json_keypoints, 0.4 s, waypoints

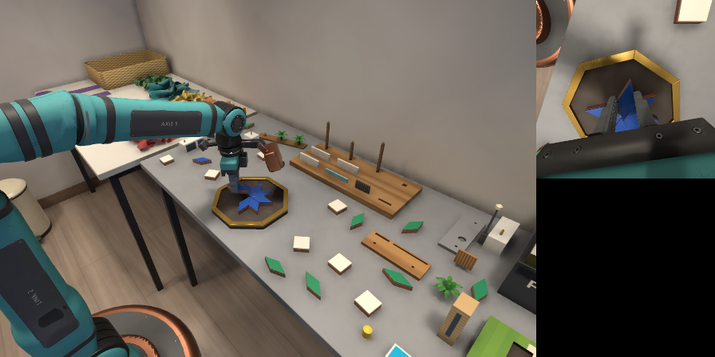R 530 250 58, 0 0 -100, 41 91 0, 28. Base. Camera 387 -508 637, 25 77 -59, 94 -35 -5
{"arm": {"points": [530.4, 249.4, 178.0, 520.2, 227.7, 58.0, 539.7, 271.7, 58.0]}, "base": [0.0, 0.0, 0.000]}

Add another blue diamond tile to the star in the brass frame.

{"arm": {"points": [532.0, 247.2, 172.0, 522.9, 227.0, 52.0, 540.8, 267.4, 52.0]}, "base": [0.1, -0.1, 0.000]}
